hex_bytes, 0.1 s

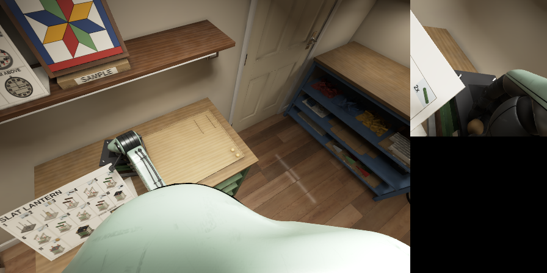R -385 750 374, 0 100 1, -83 0 56, 20, tips 18 38 148, 32 76 150, 8 77 150, -13 52 68. Base. Camera 936, 0 83 55, 100 0 0

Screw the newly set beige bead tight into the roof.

7FD8007F980180265BC67800800800800800800800800800800800800800800800
